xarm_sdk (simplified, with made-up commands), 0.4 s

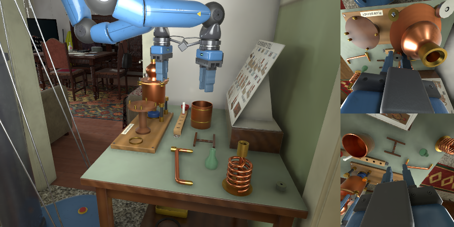R 640 -68 994, 0 -1 -100, 25 -97 1, 30. L 494 102 994, 0 0 -100, 48 88 0, 24. Base. Camera 473 -802 1176, 6 93 -35, 100 -6 2
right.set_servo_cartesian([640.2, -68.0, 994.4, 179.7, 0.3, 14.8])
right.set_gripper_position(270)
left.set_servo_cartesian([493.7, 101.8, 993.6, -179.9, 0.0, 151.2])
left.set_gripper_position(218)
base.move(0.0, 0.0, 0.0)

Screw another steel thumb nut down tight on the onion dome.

right.set_servo_cartesian([640.3, -68.2, 994.3, 179.7, 0.3, 14.8])
left.set_servo_cartesian([494.0, 102.0, 990.4, -179.9, 0.1, 151.2])
left.set_gripper_position(1)
